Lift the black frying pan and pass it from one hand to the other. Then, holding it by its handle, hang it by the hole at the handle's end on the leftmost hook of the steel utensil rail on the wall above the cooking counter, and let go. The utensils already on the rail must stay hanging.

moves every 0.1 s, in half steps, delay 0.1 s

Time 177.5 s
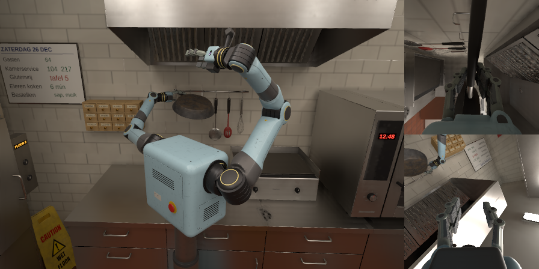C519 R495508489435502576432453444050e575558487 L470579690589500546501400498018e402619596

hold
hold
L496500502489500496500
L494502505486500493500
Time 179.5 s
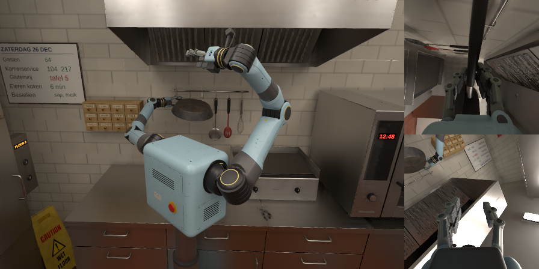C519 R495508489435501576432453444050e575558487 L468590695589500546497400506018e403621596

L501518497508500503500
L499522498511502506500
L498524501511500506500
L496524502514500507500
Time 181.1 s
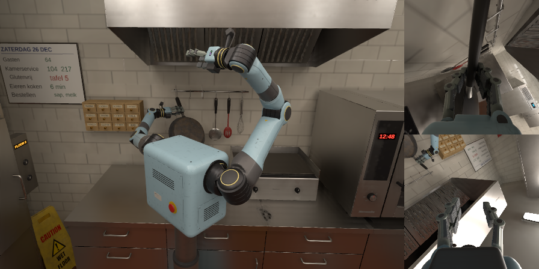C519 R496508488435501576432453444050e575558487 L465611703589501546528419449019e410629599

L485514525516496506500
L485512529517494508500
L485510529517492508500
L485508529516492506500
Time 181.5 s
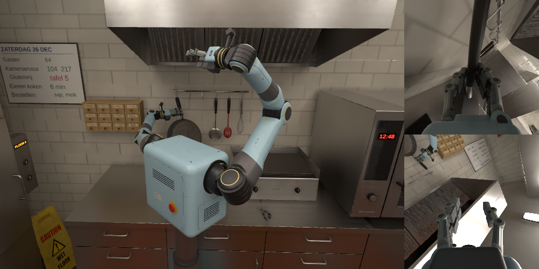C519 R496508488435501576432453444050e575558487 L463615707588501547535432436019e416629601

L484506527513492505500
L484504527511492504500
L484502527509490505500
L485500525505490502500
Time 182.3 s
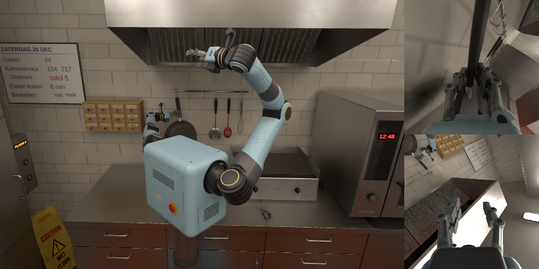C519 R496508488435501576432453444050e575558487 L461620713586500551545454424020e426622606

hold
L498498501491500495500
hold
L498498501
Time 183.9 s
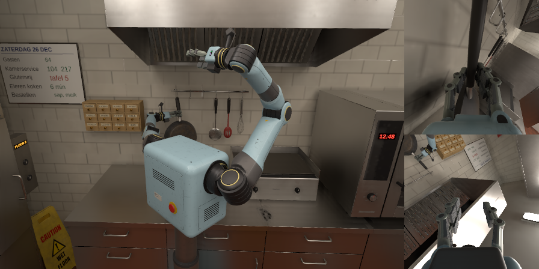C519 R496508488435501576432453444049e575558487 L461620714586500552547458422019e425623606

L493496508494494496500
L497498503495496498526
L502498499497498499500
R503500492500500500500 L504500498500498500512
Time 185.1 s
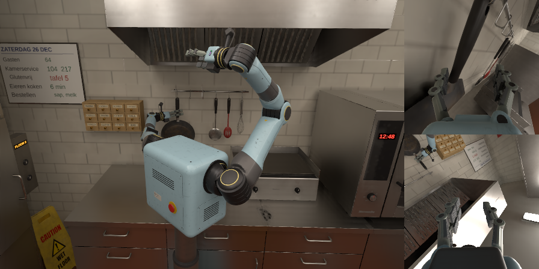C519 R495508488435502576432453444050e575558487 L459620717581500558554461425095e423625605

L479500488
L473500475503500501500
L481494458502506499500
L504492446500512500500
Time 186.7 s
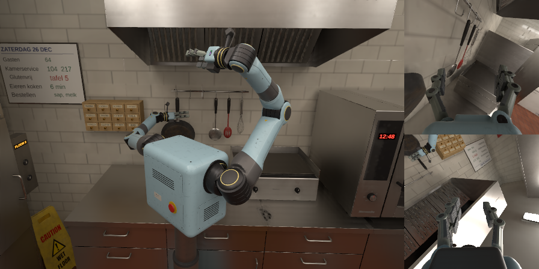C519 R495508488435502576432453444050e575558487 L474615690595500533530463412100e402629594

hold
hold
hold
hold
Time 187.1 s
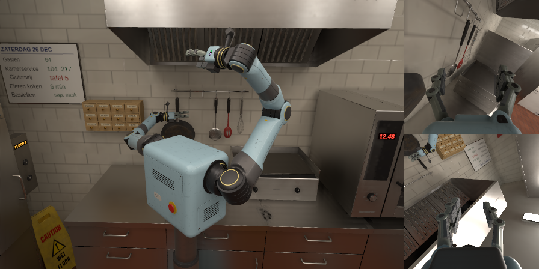C519 R495508488435502576432453444050e575558487 L474615689595500533530463412100e402629594

hold
hold
hold
hold
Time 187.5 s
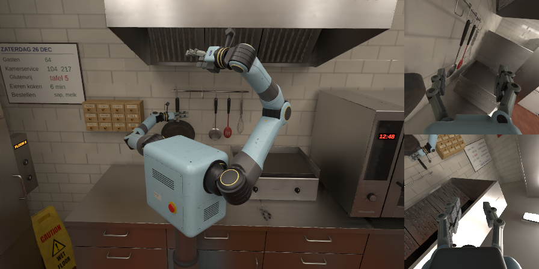C519 R495508488435502576432453444050e575558487 L474615689595500533530463412100e402629594

done
